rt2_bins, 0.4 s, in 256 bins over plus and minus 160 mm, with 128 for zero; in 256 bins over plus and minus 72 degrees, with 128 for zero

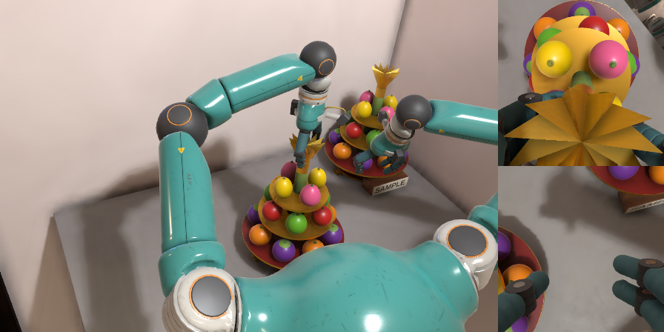R 466 -275 213, 39 -1 -92, -4 -100 0, 52, tips 0 -35 146, 12 34 147, -12 34 147. L 446 -75 293, 0 -1 -100, -80 61 0, 24, tips 0 24 145, 12 -18 144, -12 -17 144. Base. Camera -392 331 967, 75 -25 -61, -27 -96 6

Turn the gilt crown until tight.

0 128 128 128 128 128 128 149 128 128 128 128 128 128 128 128 128 128 128 128 128 128 128 157 128 141 128 128 115 129 128 114 130 128 128 128
